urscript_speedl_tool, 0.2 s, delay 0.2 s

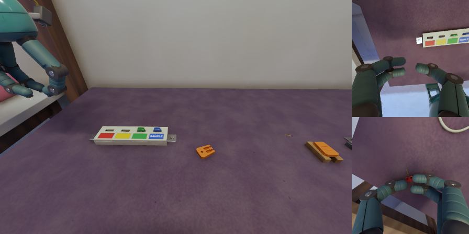R 710 242 102, -1 100 0, -65 -1 76, 7, tips 0 -14 129, 12 12 131, -12 8 129. L -239 110 220, 0 100 -1, 98 0 -18, 18, tips 0 18 130, 12 -17 131, -12 -16 130. Base. Head 0 36. Camera 242, 0 59 81, 100 0 0

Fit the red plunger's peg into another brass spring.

speedl(in_tool([0.008, 0.002, 0.000, 0.00, 0.00, 0.00]), a=5) # right
rq_move(255) # right
set_thumb([0.000, 0.000, 0.000]) # right
set_index([0.000, 0.000, 0.000]) # right
set_middle([0.000, 0.000, 0.000]) # right
speedl(in_tool([0.000, 0.000, 0.000, 0.00, 0.00, 0.00]), a=5) # left
rq_move(218) # left
set_thumb([0.000, 0.000, 0.000]) # left
set_index([0.000, 0.000, 0.000]) # left
set_middle([0.000, 0.000, 0.000]) # left
set_base([0.000, 0.000, 0.00])
set_head([0.00, 0.00])
